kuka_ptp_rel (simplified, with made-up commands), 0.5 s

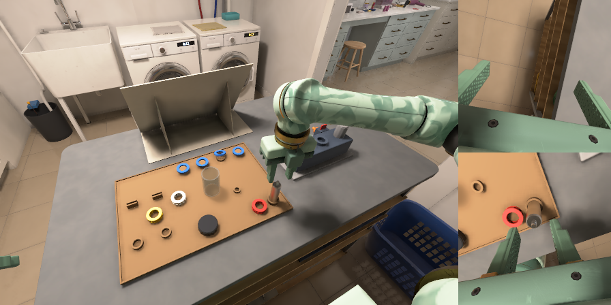R joints 78 66 -71 124 120 -115 106, 407 -292 123, -1 0 -100, -20 -98 0, 40. L joints 28 67 -26 122 80 -92 67, 476 363 80, 42 0 -91, 0 -100 0, 110. Torso joints 286. Base. Head -25 44. Camera 161 -35 525, 65 -30 -70, -42 -91 0

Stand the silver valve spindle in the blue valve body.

R: PTP_REL {A1 -5.95, A2 -0.83, A3 -0.56, A4 -1.33, A5 -8.27, A6 5.40, A7 -3.45}
